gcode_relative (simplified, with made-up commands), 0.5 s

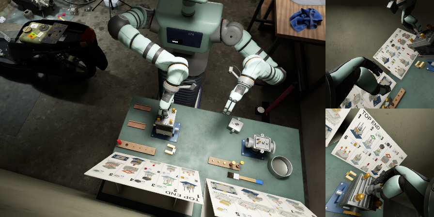R 567 10 220, 0 -1 -100, 94 -33 0, 9, tips 11 28 104, 20 48 106, 4 50 105. L 508 259 242, 41 -13 -90, -86 26 -43, 37, tips 12 -14 105, 17 -64 105, 4 -64 106. Base. Camera 933 93 969, -45 -12 -89, -24 97 -1

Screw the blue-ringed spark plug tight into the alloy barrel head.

T1 G91 G1 X-0.4 Y1.2 Z0.8 A0.2 B-0.1 C59.4 S16.3
T1 M100 (thumb) 1.6 3.8 -0.4
T1 M100 (index) -0.7 3.6 -0.5
T1 M100 (middle) 1.8 -0.3 -0.9
T2 G91 G1 X0.1 Y0.4 Z-0.1 A0.0 B0.0 C0.0 S37.1
